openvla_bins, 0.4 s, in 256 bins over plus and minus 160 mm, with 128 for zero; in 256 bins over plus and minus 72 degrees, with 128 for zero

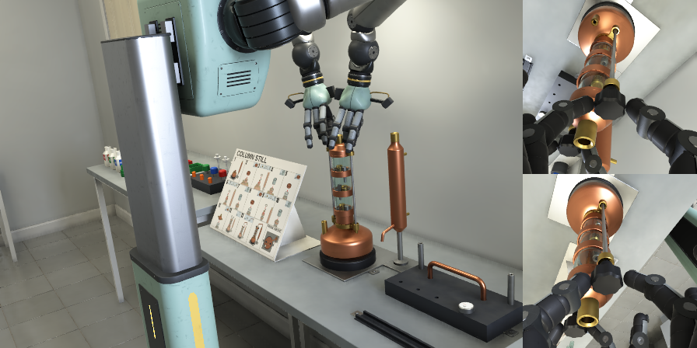R 235 -89 1442, -9 95 31, -45 24 -86, 29, tips 0 -26 145, 23 79 144, 0 20 146, -23 79 145. L 185 -105 1520, 27 96 12, 47 -24 85, 28, tips 0 24 145, 23 -78 145, 0 -22 146, -23 -78 145. Base. Camera 674, -11 -96 -26

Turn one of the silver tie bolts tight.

128 128 128 123 97 120 56 128 128 128 128 128 128 128 128 128 128 128 128 128 128 128 124 97 120 54 128 128 128 128 128 128 128 128 128 128 128 128 128 128 128
